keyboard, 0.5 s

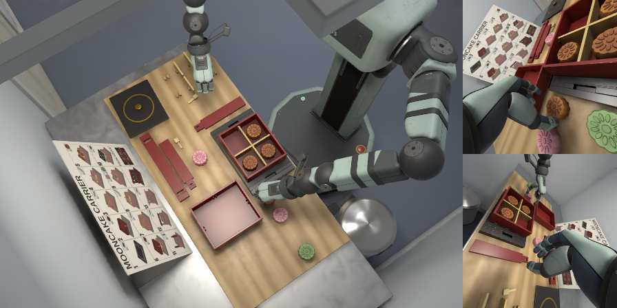R -103 1176 634, 0 100 0, 10 0 -100, 18, tips 13 24 104, 18 55 105, 4 55 105, -10 56 102. L 73 1283 316, 0 100 -1, 100 0 3, 38, tips 12 -5 105, 13 -74 106, 5 -36 62, -8 -34 55. Base. Camera 1351, -3 94 33, 100 3 0

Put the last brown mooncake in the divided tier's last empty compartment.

L> f28 q1 x1
